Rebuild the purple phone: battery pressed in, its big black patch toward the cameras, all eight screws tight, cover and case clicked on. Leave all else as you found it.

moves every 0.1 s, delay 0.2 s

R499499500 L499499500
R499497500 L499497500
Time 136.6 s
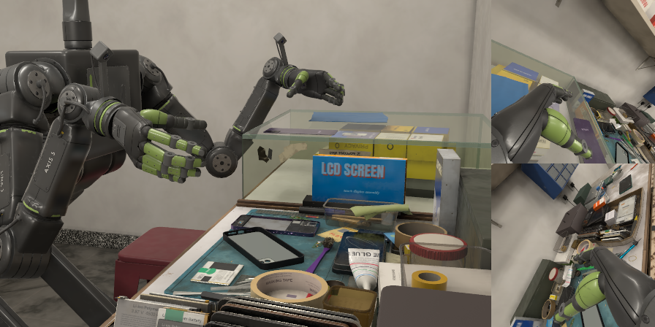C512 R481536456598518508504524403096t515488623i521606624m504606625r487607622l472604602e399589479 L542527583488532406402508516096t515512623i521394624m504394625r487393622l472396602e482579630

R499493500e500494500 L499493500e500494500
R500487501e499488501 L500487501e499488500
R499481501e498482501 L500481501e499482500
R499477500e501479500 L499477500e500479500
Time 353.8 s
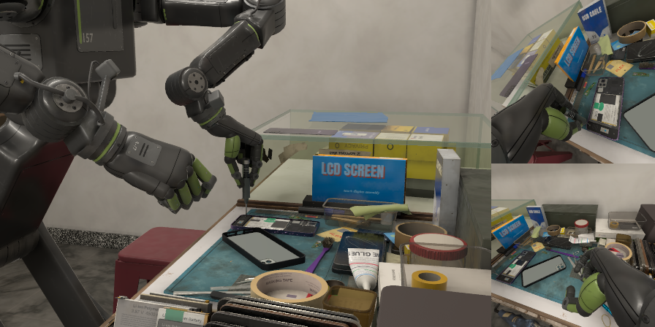C512 R476554442519577561595500470016t517525607i517569608m506544574r490540566l479539559e385477395 L500566516505600494409503459002t517466624i516444626m506455562r490456555l480462554e511481562

hold
L499499501
L499497501
L499495501
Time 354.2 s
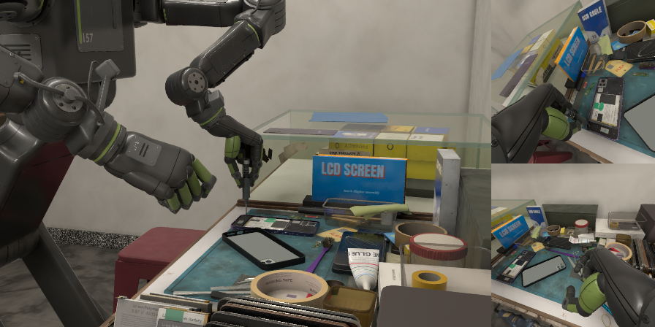C512 R476554442519577561595500470016t517525607i517569608m506544574r490540566l479539559e385477395 L500566516505600495409503459002t517466624i516444626m506455562r490456555l480462554e511481562

L499493501500499500500
L499494501500495500500
L499496501500489500500
L499497501500482500500
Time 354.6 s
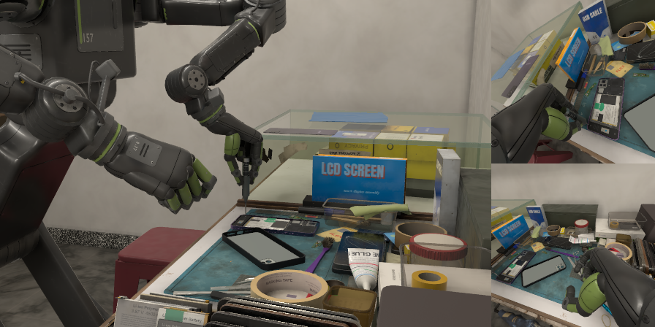C512 R476554442519577561595500470016t517525607i517569608m506544574r490540566l479539559e385478395 L500564516505600495410503457002t517466624i516444626m506455562r490456555l480462554e511480562

L498498501500477500500
L499500501500475500500
L499501501500475500500
L499501500500480500500
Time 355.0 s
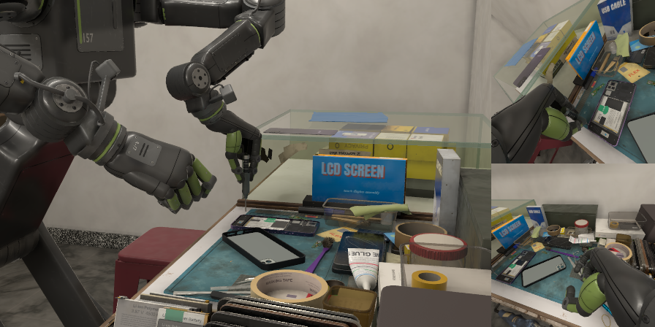C512 R476554442519577561595500470016t517525607i517569608m506544574r490540566l479539559e385478395 L499564516506600497425502434002t517466624i516444626m506455562r490456555l480462554e510485559

L499501501500486500500
L499500501500492500500e499500496
hold
hold
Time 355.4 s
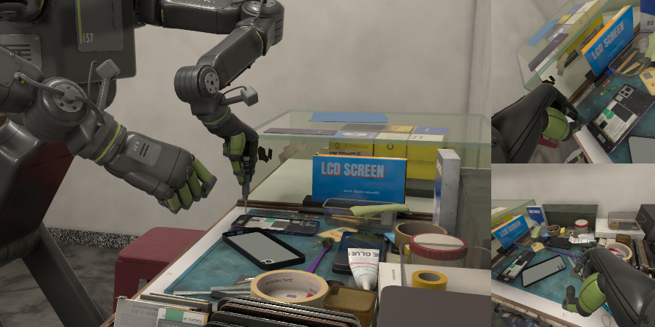C512 R476554442519577561595500470016t517525607i517569608m506544574r490540566l479539559e385478395 L499564516507600498444503417002t517466624i516444626m506455562r490456555l480462554e509488558

hold
L502495498
L505490494
L506489491
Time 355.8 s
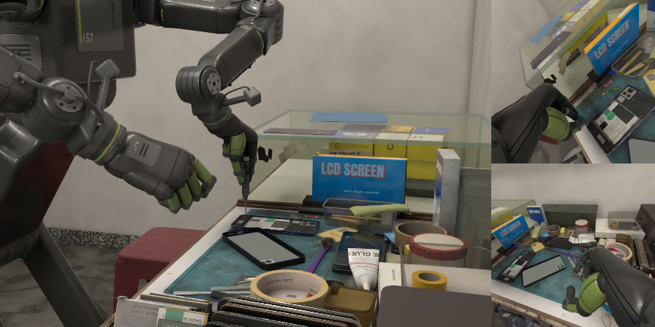C512 R476554443519577561595500470016t517525607i517569608m506544574r490540566l479539559e385478395 L500564516507600499446503416002t517466624i516444626m506455562r490456555l480462554e509487557

L506491490
L504494494
hold
L500499501
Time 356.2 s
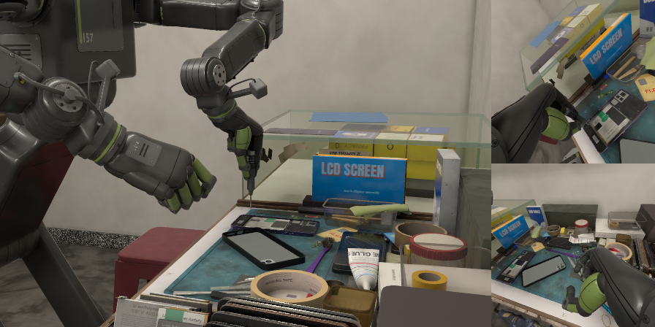C512 R476554442519577561595500470016t517525607i517569608m506544574r490540566l479539559e385477395 L502560512507600499446503416002t517466624i516444626m506455562r490456555l480462554e509485555

hold
B501499500
B508495500
B521487500
B534479500
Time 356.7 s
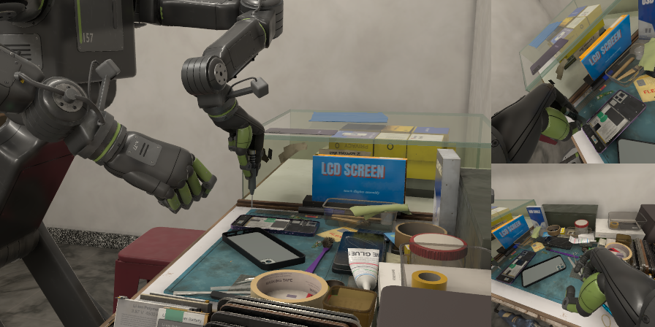C512 R477554442519577561595500470016t517525607i517569608m506544574r490540566l479539559e386478394 L503560511507600499446503416002t517466624i516444626m506455562r490456555l480462554e510485554

B540475500
L504501497501500500500 B539475500
B529481500
B515490500
